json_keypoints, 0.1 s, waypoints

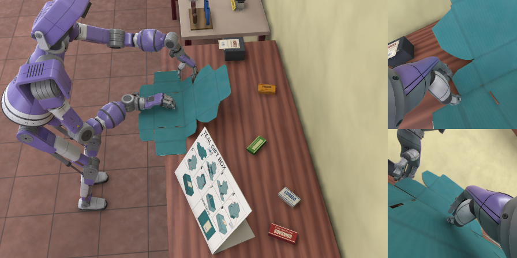R 562 5 803, 79 -6 -61, 61 -5 79, 7, tips 15 36 124, 21 58 125, 4 58 125, -12 59 122. L 647 188 814, -20 -23 -95, -98 3 20, 50, tips 15 -14 124, 21 -79 125, 4 -79 125, -12 -80 122. Base. Camera 593 -1410 2399, 3 62 -79, 100 -8 -2
{"right": {"points": [467.5, 11.5, 876.7, 554.0, 5.5, 792.6, 570.6, 4.3, 814.2], "thumb": [14.5, 35.8, 124.2], "index": [20.9, 58.1, 125.1], "middle": [3.9, 58.0, 125.5], "ring": [-12.4, 58.7, 121.9]}, "left": {"points": [670.9, 215.4, 928.0, 612.6, 189.5, 820.5, 681.0, 187.2, 806.6], "thumb": [15.4, -14.2, 124.3], "index": [20.8, -79.0, 125.4], "middle": [4.2, -79.3, 125.1], "ring": [-12.5, -79.6, 121.7]}, "base": [0.0, 0.0, 0.000]}

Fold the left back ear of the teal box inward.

{"right": {"points": [469.4, 9.8, 870.1, 549.0, 4.2, 777.6, 577.7, 2.3, 814.0], "thumb": [14.5, 16.7, 127.2], "index": [20.9, 57.9, 125.0], "middle": [3.9, 58.1, 125.5], "ring": [-12.4, 59.6, 121.9]}, "left": {"points": [689.7, 205.1, 921.1, 612.5, 181.4, 825.7, 677.2, 181.4, 799.1], "thumb": [15.5, -14.3, 124.3], "index": [20.9, -78.4, 125.1], "middle": [4.2, -79.0, 124.9], "ring": [-12.3, -80.3, 121.6]}, "base": [0.2, 0.1, 0.000]}
